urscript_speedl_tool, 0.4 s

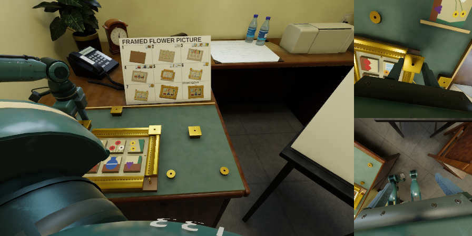R 355 226 79, 0 100 0, 80 0 -61, 110. L -345 433 436, 0 100 -1, -2 1 100, 47. Base. Head 37 43. Camera 1273, 0 68 73, 100 0 0

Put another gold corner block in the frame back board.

speedl(in_tool([0.000, 0.000, 0.000, 0.00, 0.00, 0.00]), a=5) # right
rq_move(0) # right
speedl(in_tool([0.001, 0.002, 0.043, 0.00, 0.00, 0.00]), a=5) # left
rq_move(168) # left
set_base([0.000, 0.000, 0.000])
set_head([0.00, 0.00])
